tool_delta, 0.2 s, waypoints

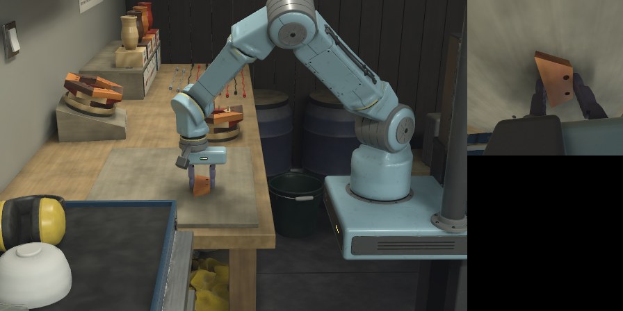R -97 574 1394, 0 100 0, 100 0 0, 37. Camera 603, 0 34 94, 100 0 0

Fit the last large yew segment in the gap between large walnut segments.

R501500484500500500463
